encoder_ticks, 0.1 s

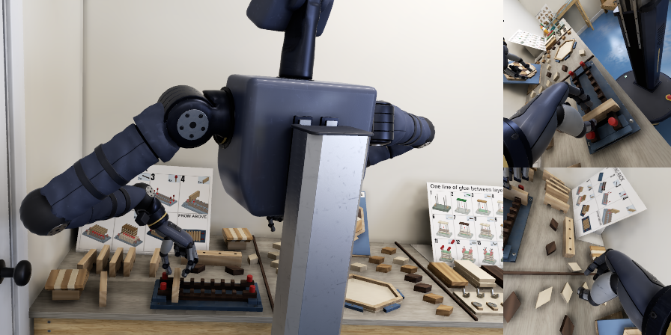R joints 79 66 -119 127 29 -33 49, 388 -186 992, 0 0 -100, 73 68 0, 15, tips 15 26 124, 15 68 126, 6 43 74, -10 40 66, -21 39 59. L joints 10 53 -44 118 78 -69 -68, 285 166 936, -1 1 -100, 31 95 0, 26, tips 15 -26 124, 24 -67 125, 6 -67 125, -10 -41 64, -22 -39 59. Torso joints 878. Base. Camera -812 469 1491, 89 -40 -22, -39 -92 9
2942,2793,689,3498,2374,1670,2608,15,15,26,124,15,68,126,6,43,74,-10,40,66,-21,39,59,2162,2651,1547,3392,2934,1268,1278,26,15,-26,124,24,-67,125,6,-67,125,-10,-41,64,-22,-39,59,878,0,0,2048

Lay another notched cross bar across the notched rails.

2943,2792,689,3496,2377,1671,2607,15,15,26,124,15,68,125,6,43,74,-10,40,66,-21,39,59,2216,2653,1569,3360,2991,1222,1260,29,15,-24,124,24,-69,125,6,-68,125,-10,-41,65,-21,-39,59,878,0,0,2048
